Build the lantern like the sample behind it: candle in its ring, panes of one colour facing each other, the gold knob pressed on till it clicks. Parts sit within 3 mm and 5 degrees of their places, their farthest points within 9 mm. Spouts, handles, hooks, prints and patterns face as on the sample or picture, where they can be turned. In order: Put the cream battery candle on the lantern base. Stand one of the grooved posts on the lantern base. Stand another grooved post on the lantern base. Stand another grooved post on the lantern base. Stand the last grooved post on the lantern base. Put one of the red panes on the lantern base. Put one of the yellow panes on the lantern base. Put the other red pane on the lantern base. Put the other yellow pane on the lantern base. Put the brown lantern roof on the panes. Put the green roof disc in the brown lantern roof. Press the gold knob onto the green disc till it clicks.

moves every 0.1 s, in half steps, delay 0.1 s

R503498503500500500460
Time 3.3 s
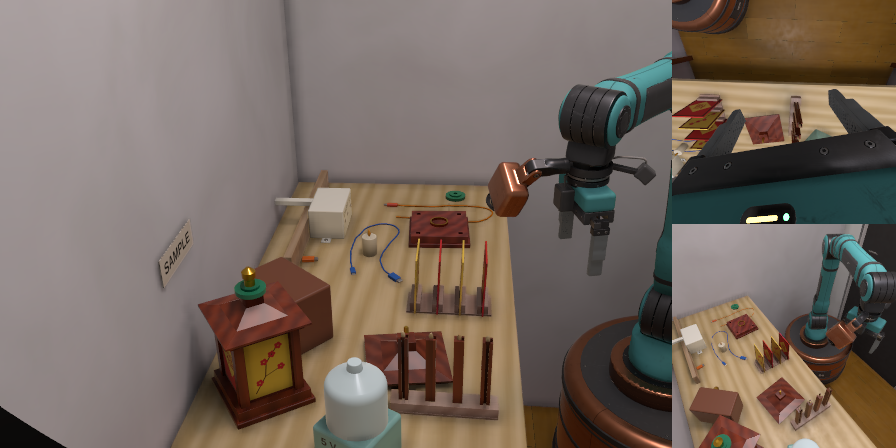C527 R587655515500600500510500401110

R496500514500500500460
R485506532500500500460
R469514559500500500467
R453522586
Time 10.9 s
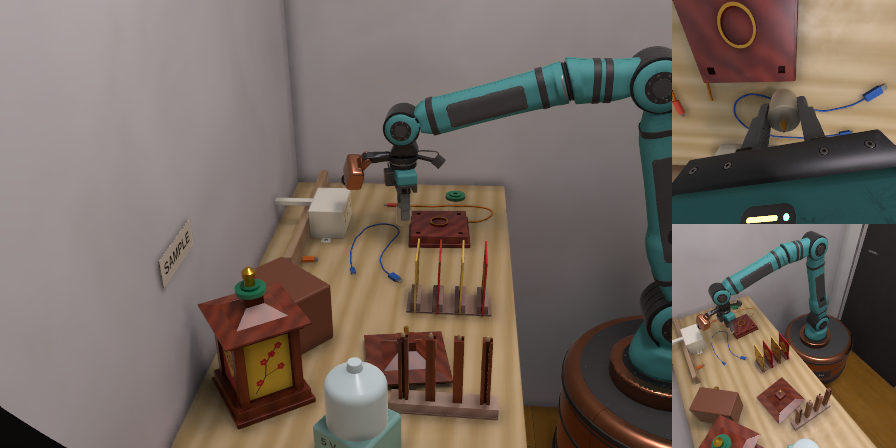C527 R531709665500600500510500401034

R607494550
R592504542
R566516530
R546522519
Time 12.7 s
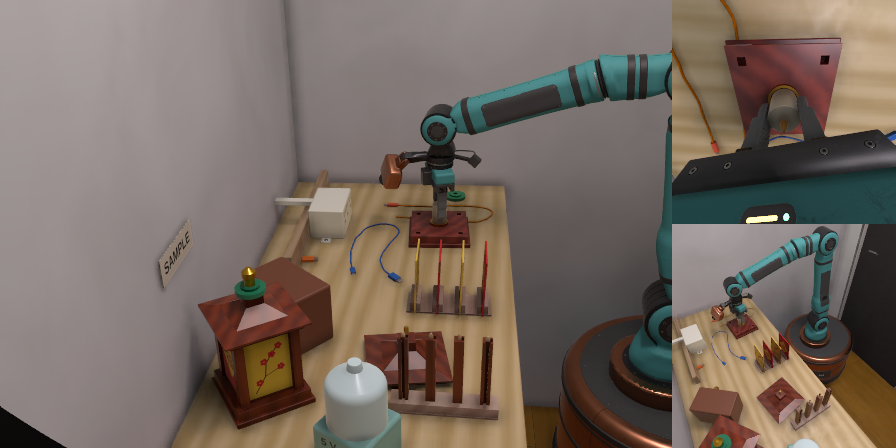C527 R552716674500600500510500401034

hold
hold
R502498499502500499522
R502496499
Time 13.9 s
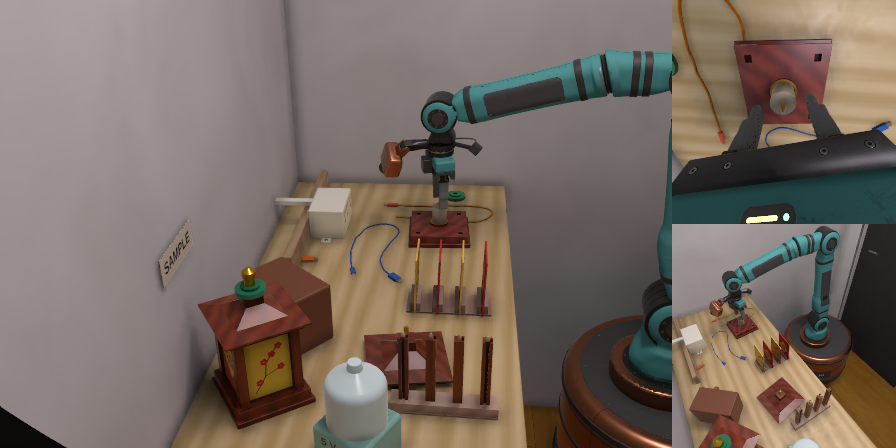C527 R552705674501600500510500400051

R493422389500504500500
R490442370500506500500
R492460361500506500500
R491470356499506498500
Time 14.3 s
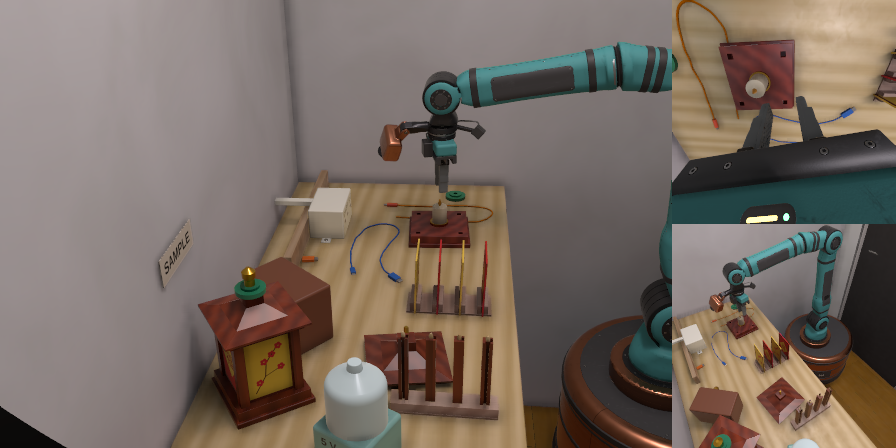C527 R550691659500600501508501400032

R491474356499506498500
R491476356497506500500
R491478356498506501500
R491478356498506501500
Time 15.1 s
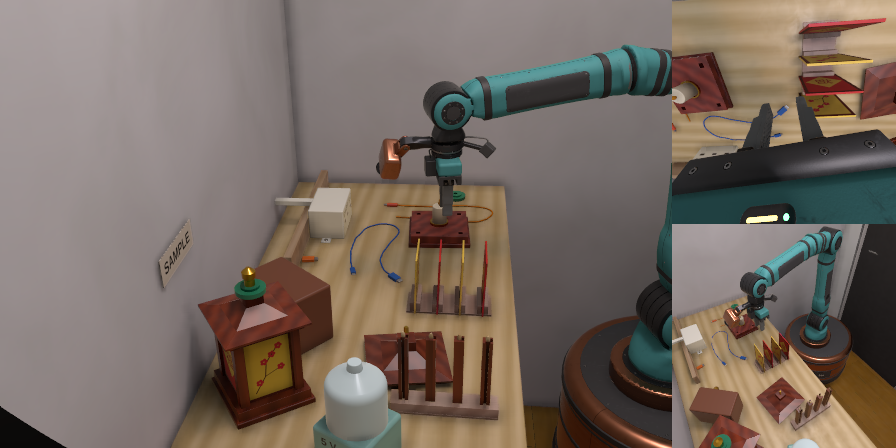C527 R547682612500600501501501400032

R491476356
R491478356499506498500
R491478356498506501500
R491478356498506501500
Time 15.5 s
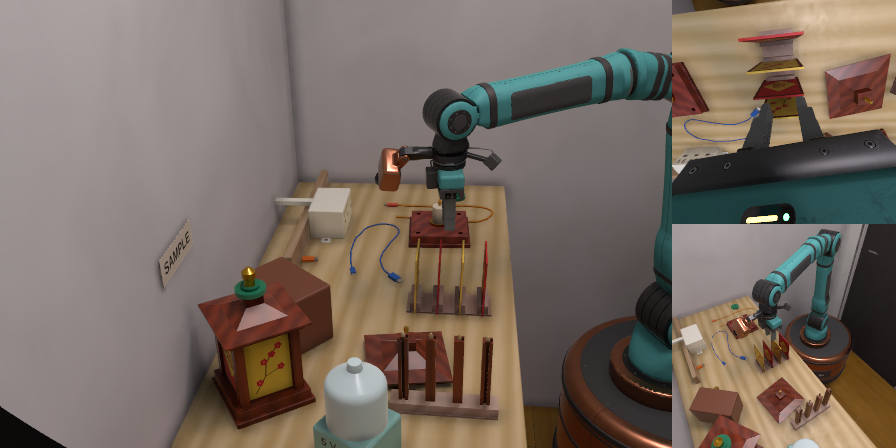C527 R545679591501600501497501400032

R491478356498506501500
R491478356497506500500
R490476358497506500500
R490478358497506500500
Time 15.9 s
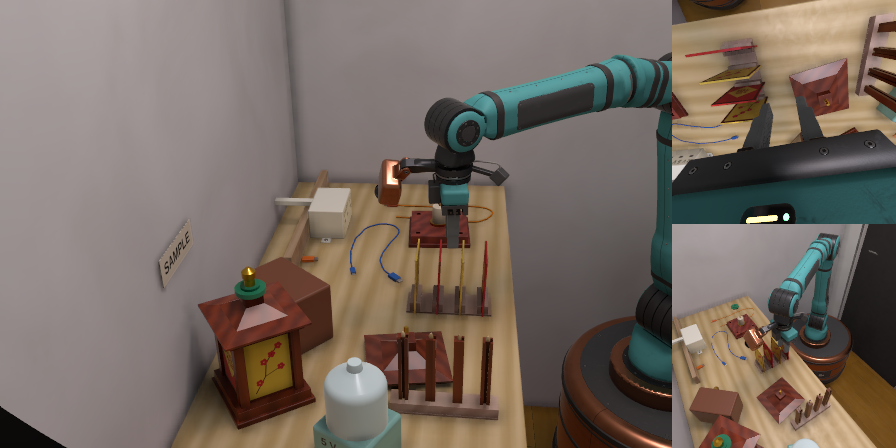C527 R543675564500600501494501400032

R490480358500506500500
R491486356500506500500
R492494358500506500500
R492508361498506501500
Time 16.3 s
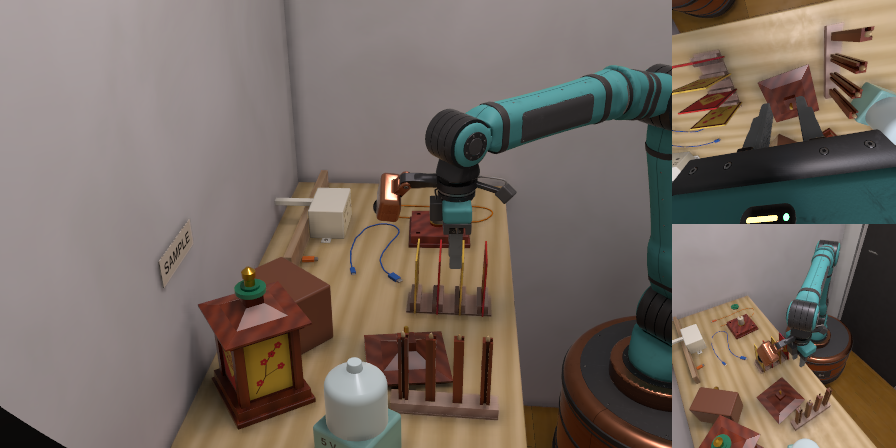C527 R541672540500600501490501401032

R492532369497506500500
R492556382497506500500
R496580413499506498500
R498596446
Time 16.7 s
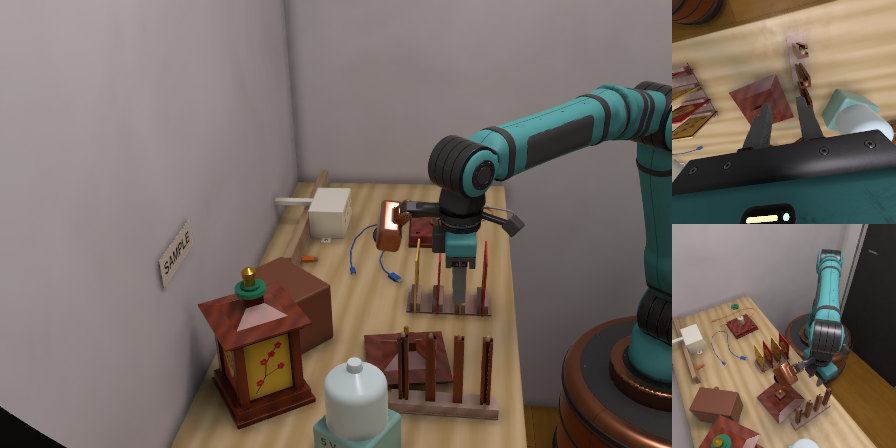C527 R540676517500600500487500401032

R500598476498504501500
R500592494498502501500
R503576500
R501560502
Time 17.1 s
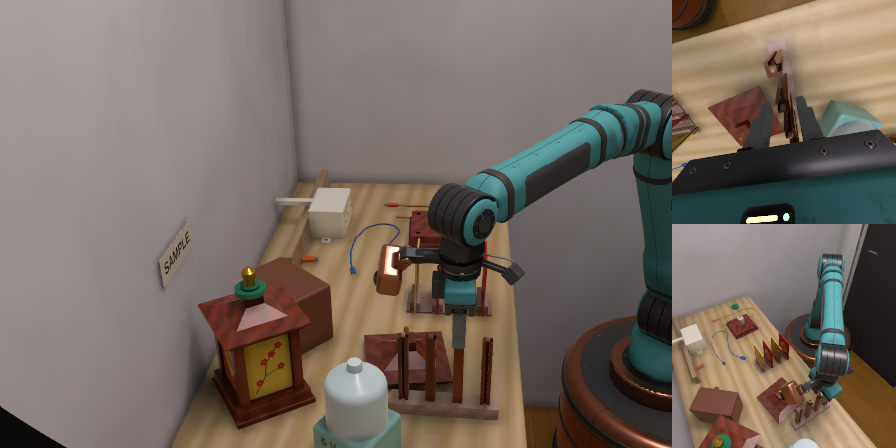C527 R539693510500600500484500401032

R501538502
hold
hold
hold
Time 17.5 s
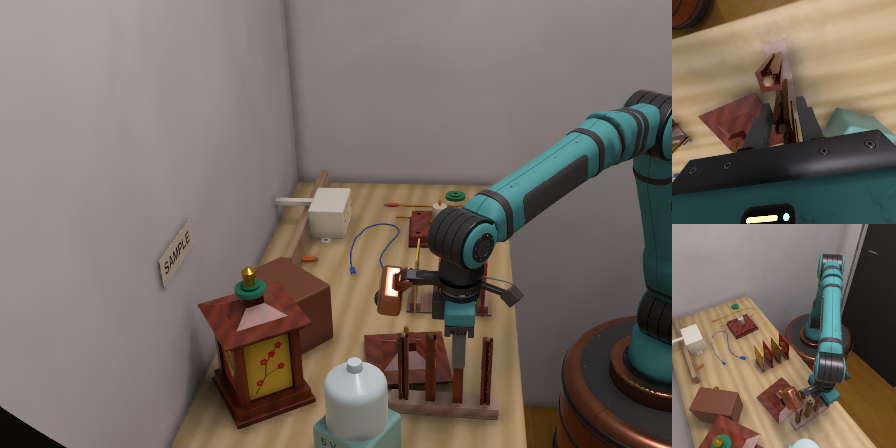C527 R539701510500600500484500401032

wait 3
R501496504
hold
hold
R501496504
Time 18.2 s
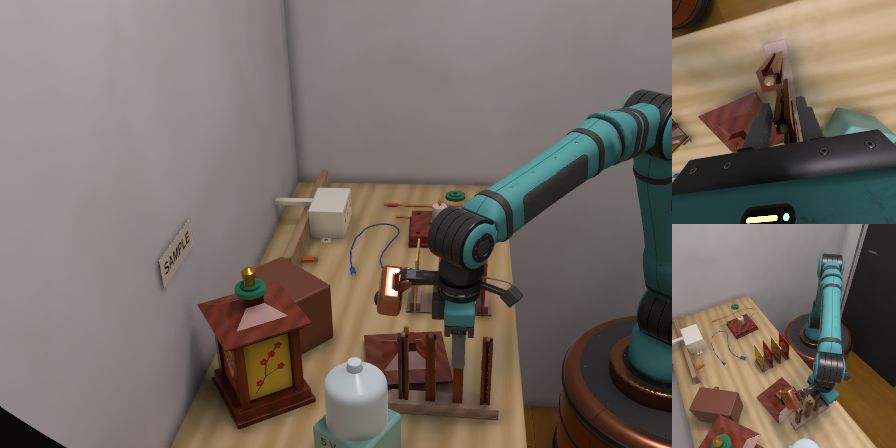C527 R539701510500600500484500401032

hold
hold
R503496503500500500468
hold
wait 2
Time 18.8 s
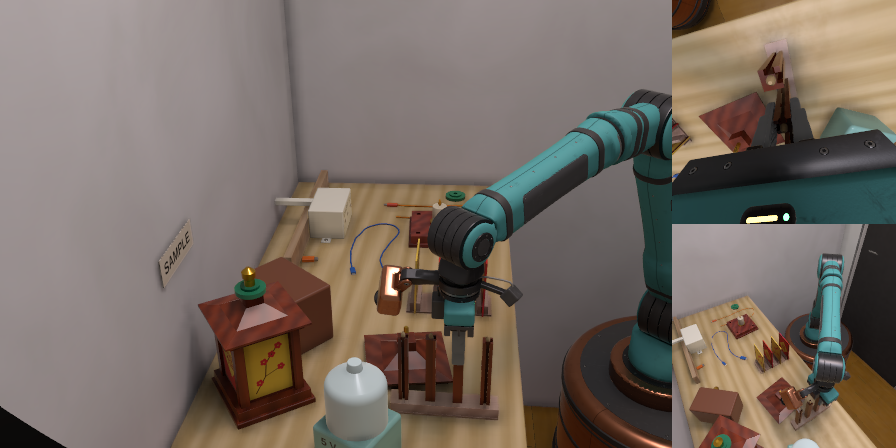C527 R539701510500600500484500401016

R501486502
R501468502
R501440504500496500500
R502412509500490500500
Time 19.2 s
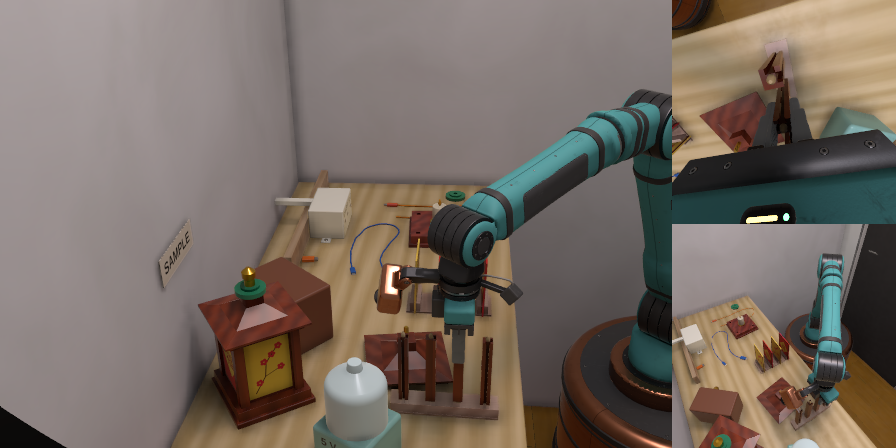C527 R539699510500600500484500401016

R506392522500480500500
R507380539500472500500
R512380562500468500500
R514390583500466500500
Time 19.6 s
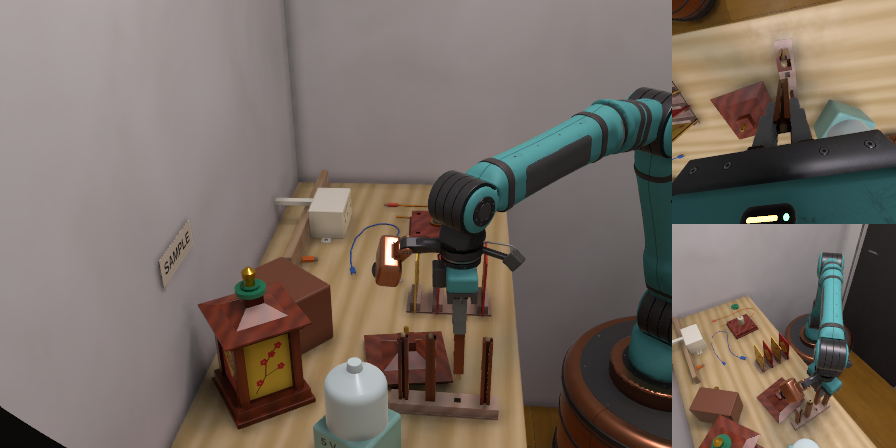C527 R539684513500600500493500400016

R517406602500464500500
R521422615500464500500
R520440626500464500500
R522454632500466500500
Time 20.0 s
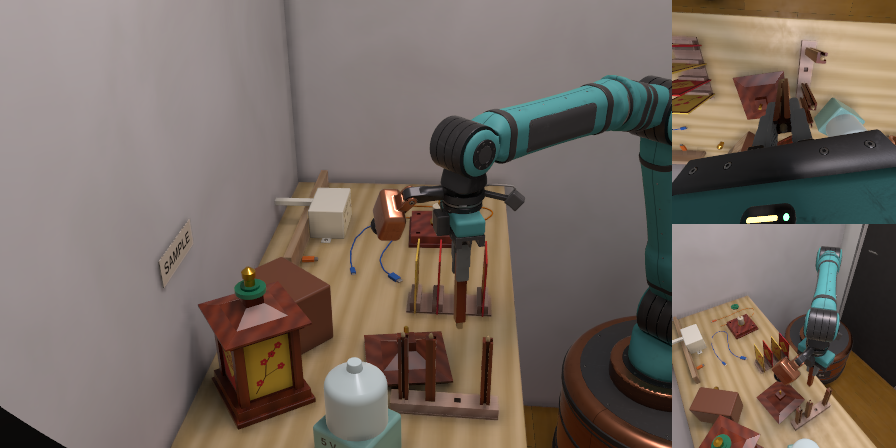C527 R542668528500600500514500401016

R524466636500466500500
R523474639500464500500
R525482641500464500500
R525488641500464500500
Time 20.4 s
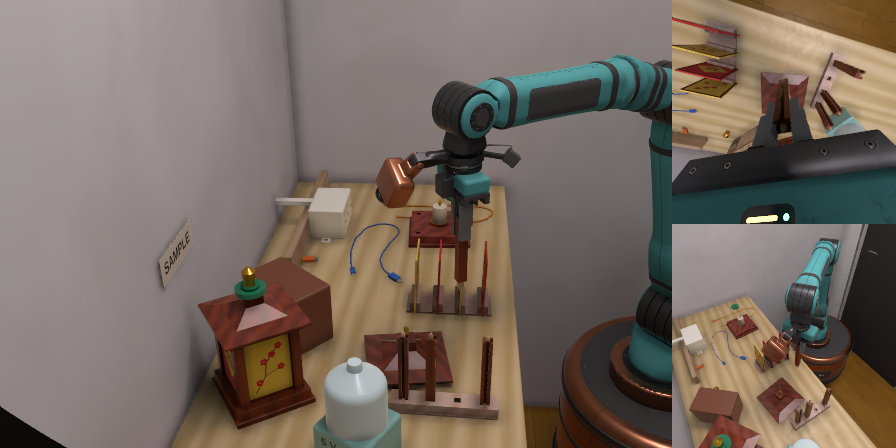C527 R545661550500600500533500406016

R525494641500466500500
R523498639501466502500
R522502640501464502500
R523502639501464502500
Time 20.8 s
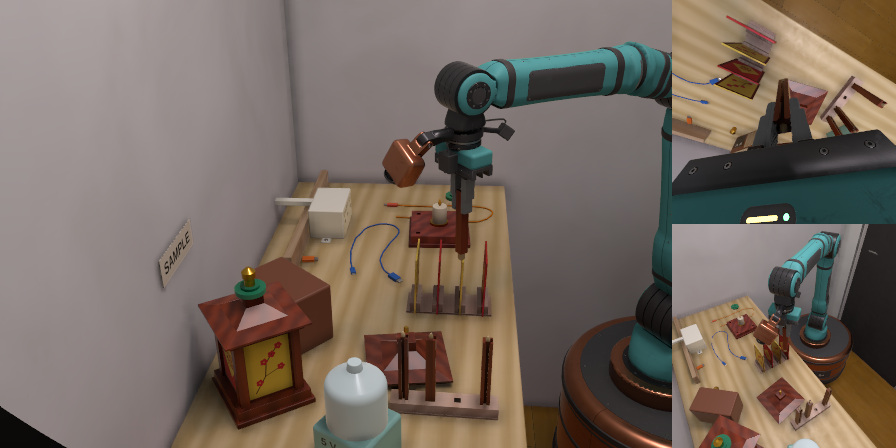C527 R549660573500600499552499415016

R525504641500464500500
R525504641502466499500
R525504641502466499500
R523506639503464500500
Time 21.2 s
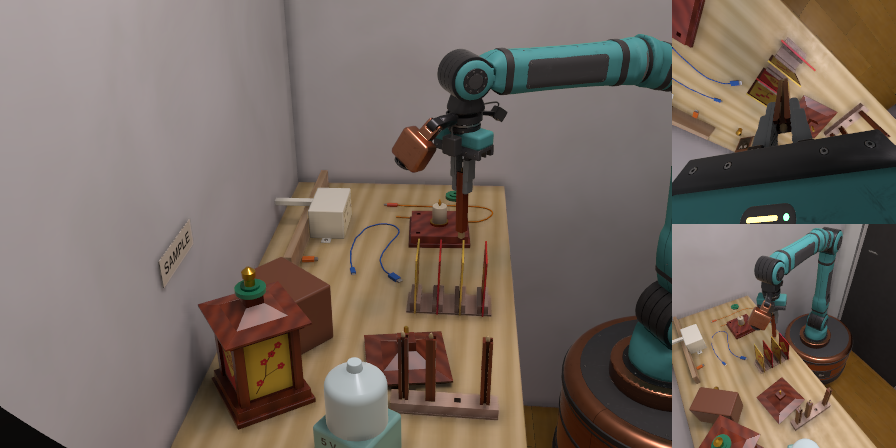C527 R552662596500600499569499427016

R523508639501464502500
R523510639501464502500
R523516639500466500500
R524522636502466499500
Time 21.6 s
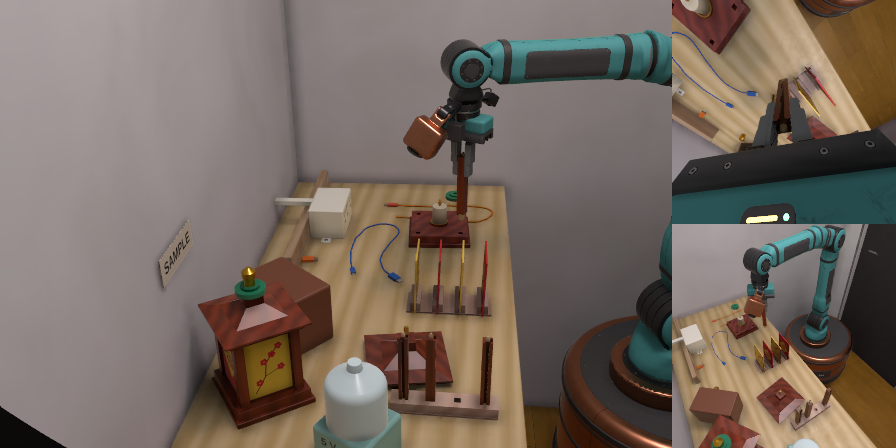C527 R556663616500600500581500441016

R524532633502464499500
R523544629503464500500
R520560623501464502500
R518576612501466502500
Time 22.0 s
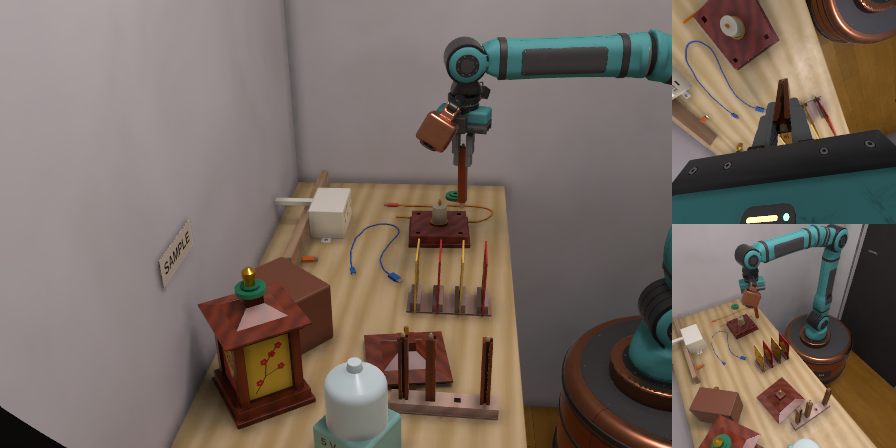C527 R560668641500600499592500461016

R515588590500466500500
R513594566502470499500
R509586540502474499500
R506572522503480500500
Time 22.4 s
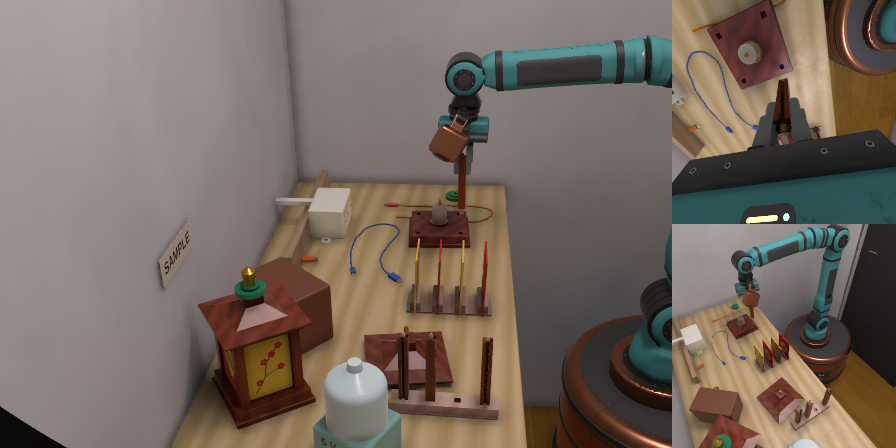C527 R562682658500600499598500480016

R504548510501486502500
hold
R503508500
hold
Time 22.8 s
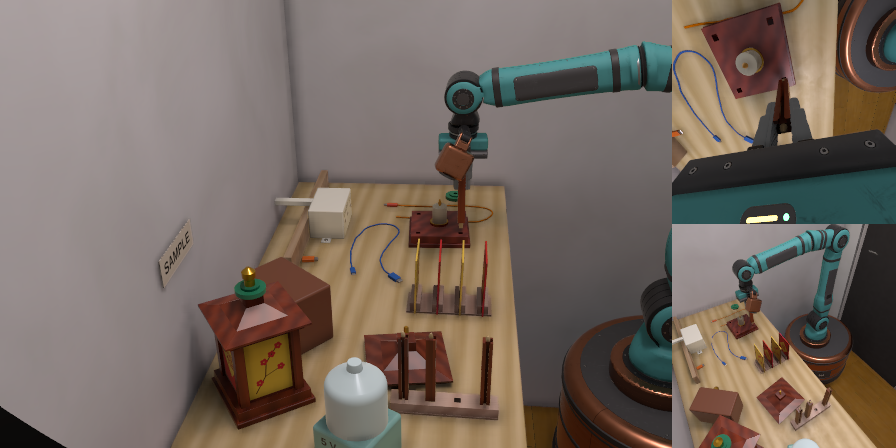C527 R563692661500600500599500489016

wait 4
R500498497
hold
hold
hold
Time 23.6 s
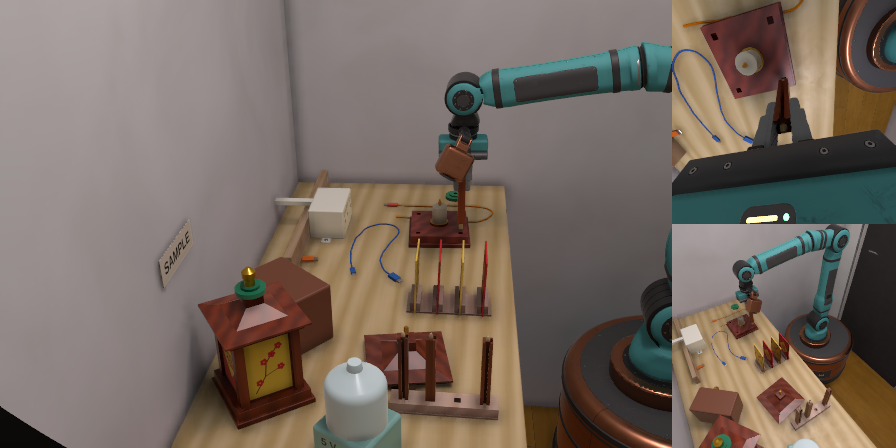C527 R563692660500600500599500489016

hold
R504502499
R503508497
R503512497
R502516499
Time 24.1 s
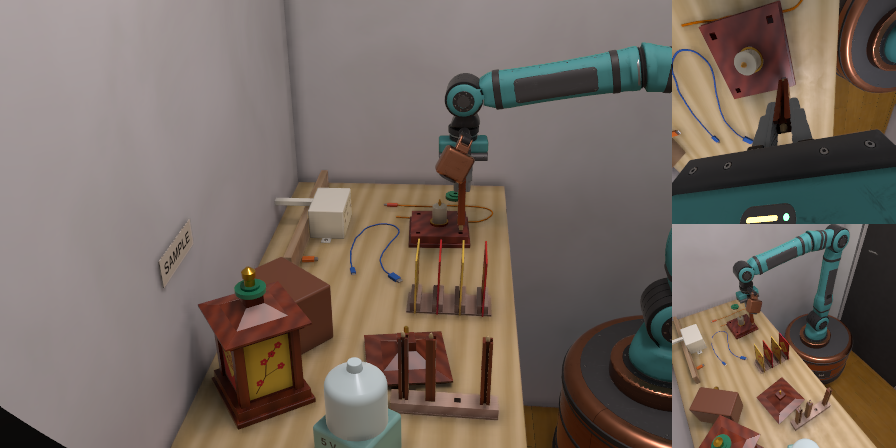C527 R563693660500600500599500489016

R503518500
R503520500
R503520500
R501522502
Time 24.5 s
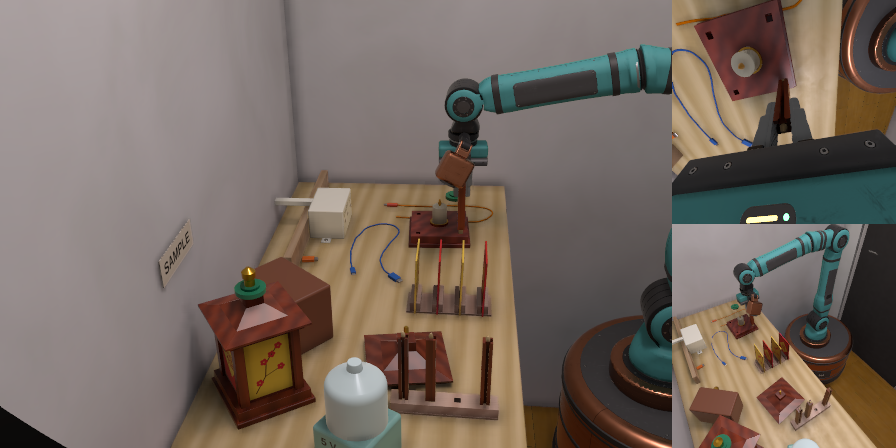C527 R563696660500600500599500489016

R500524500
R500526500
hold
hold
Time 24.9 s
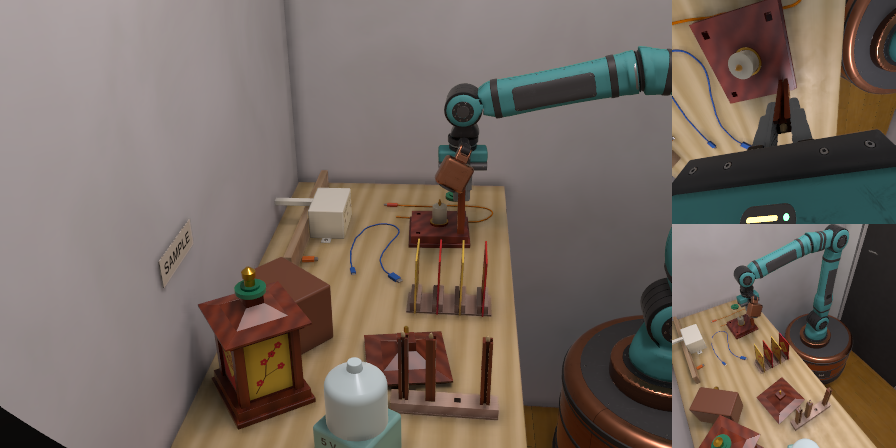C527 R563699660500600500599500489016

hold
R503504500
R503498500500500500516
R503496500
R503492500
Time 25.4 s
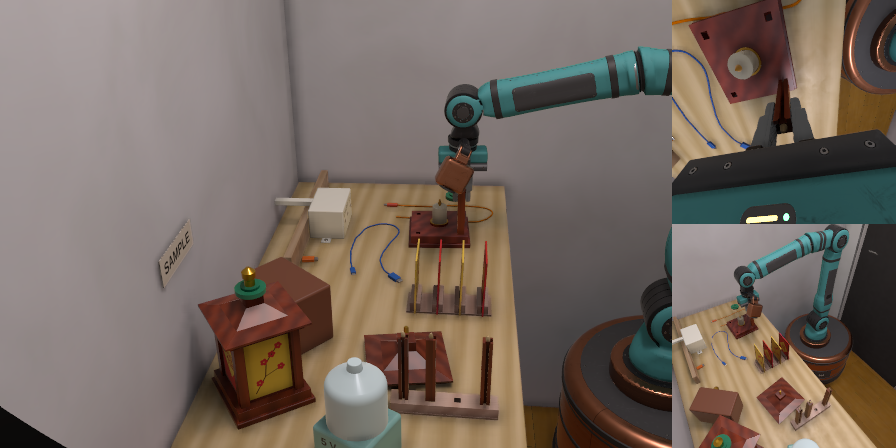C527 R563700660500600500599500489029

R503490500
R503486500
R502470499
R502446499
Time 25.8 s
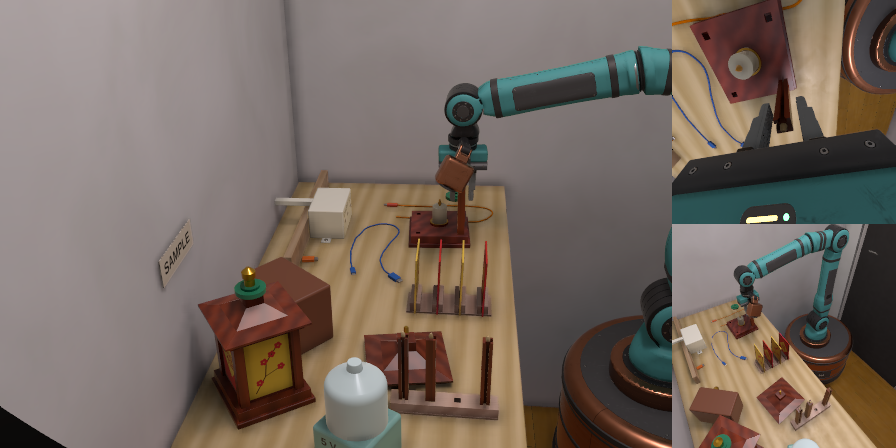C527 R563699660500600500599500489032

R500416494
R500398482
R497406445
R494432405
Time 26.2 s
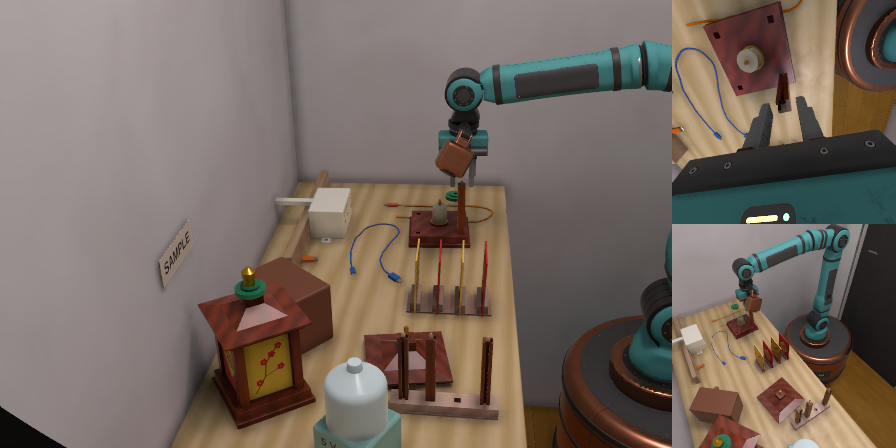C527 R563690660500600500599500489032

R493464373500502500500
R492484358
R491496353
R490500352
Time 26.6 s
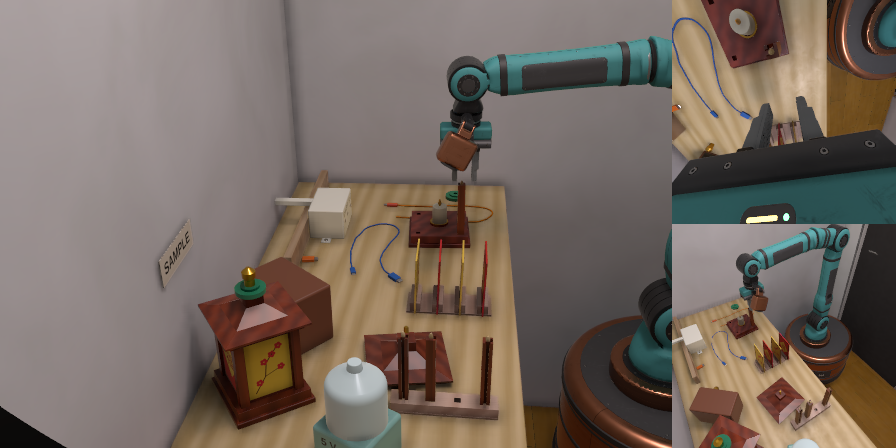C527 R561679642500600501599500488032

R490502352
R490502352498502501500
R493502352
R491504353
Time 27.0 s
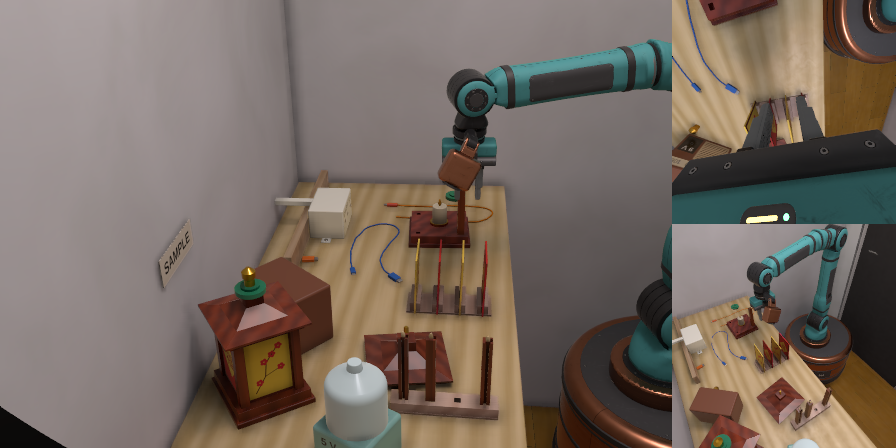C527 R559679621500600501599500488032

R490504352499502498500
R490504352
R490504352
R490504352
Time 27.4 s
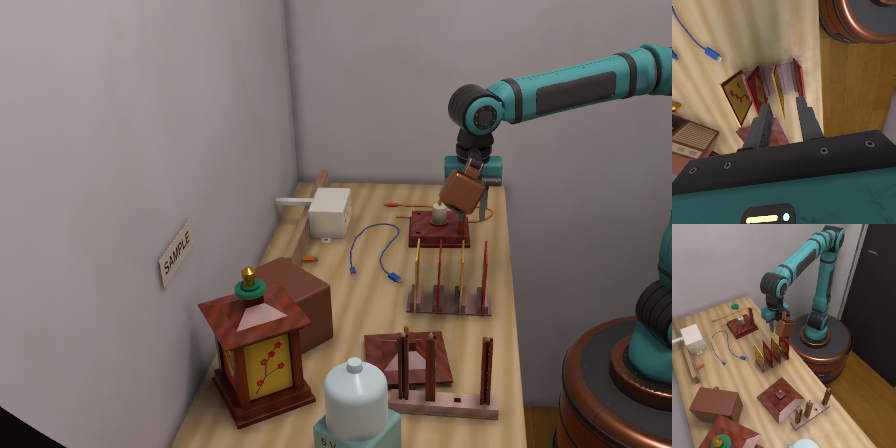C527 R558679597500600501599500487032

R491502353498502501500
R490504352
R491504353
R490504352
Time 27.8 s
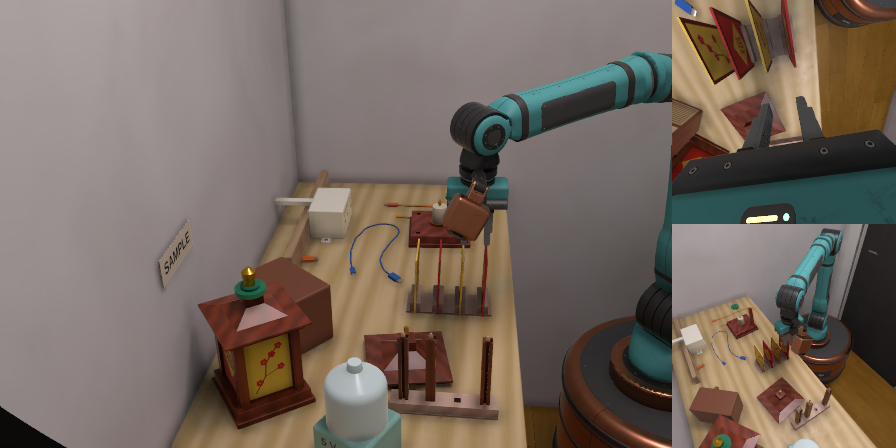C527 R556680569500600501599500486032

R491504353497502500500
R491502353
R490502355
R490504355
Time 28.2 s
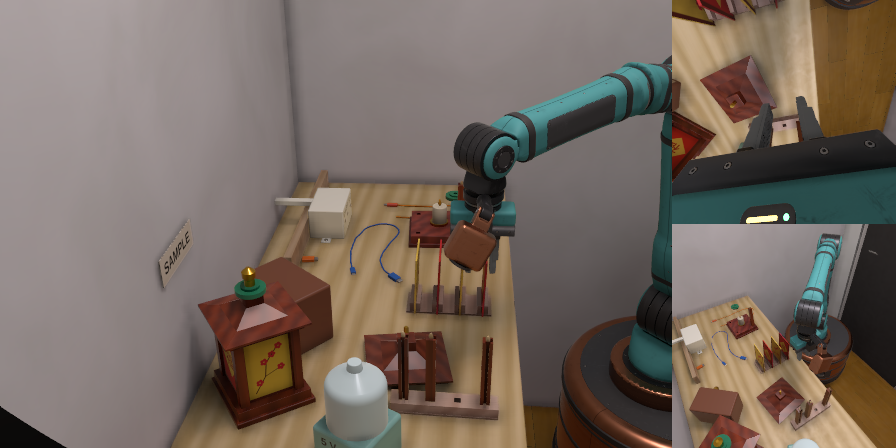C527 R554681545500600501599500485032

R490506355
R491512359500502500500
R494530381
R493552407
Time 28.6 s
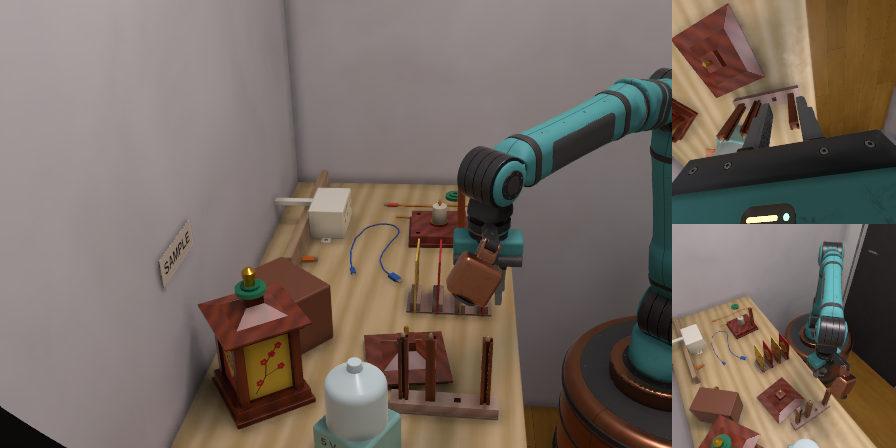C527 R552682523500600500599500485032

R498570446
R500580476
R502574496
R501562502
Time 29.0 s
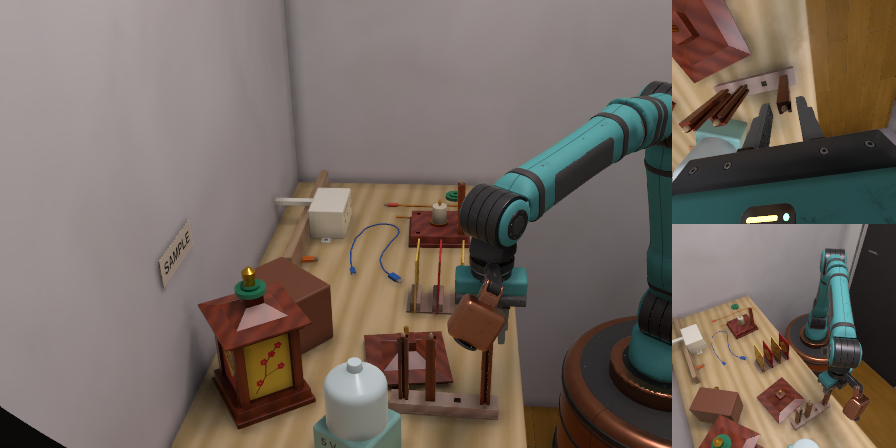C527 R551692508500600501599500484032

R501538502
R501518502
hold
hold
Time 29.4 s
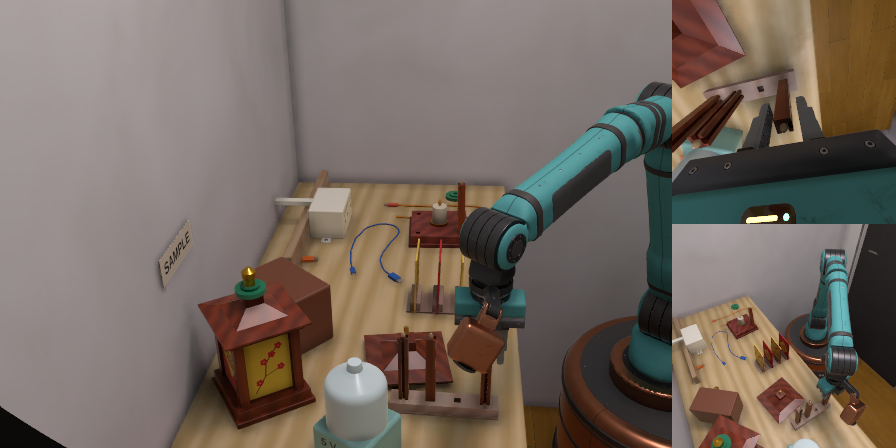C527 R551701508500600501599500484032

hold
hold
hold
R501496504
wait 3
